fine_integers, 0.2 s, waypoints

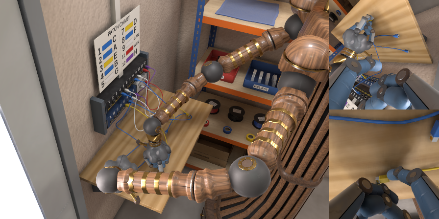R 540 332 23, -19 3 -98, -83 -53 15, 0, tips 0 20 147, 21 1 181, 0 -24 107, -19 0 178. L 610 561 264, 13 -67 -73, -14 72 -68, 0, tips 0 -21 148, 20 0 179, 0 25 105, -20 0 179. Base. Camera 266 1226 1254, 22 -72 -66, -94 -34 5
54037,33185,2312,26790,-14878,-2874,0,0,2023,14738,2074,84,18080,7,-2393,10744,-1895,2,17832,60989,56120,26367,-2769,28441,-11220,0,0,-2072,14770,1969,12,17899,0,2456,10460,-1983,-9,17854,0,0,0

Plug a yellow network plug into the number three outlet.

54057,33157,2348,26873,-14936,-2917,0,0,2622,14008,1638,36,18068,9,-2558,11349,-2559,3,17835,60950,56092,26305,-2770,28443,-11219,0,0,-2617,14002,1964,7,17902,0,2526,11060,-1999,-2,17858,13,-18,2
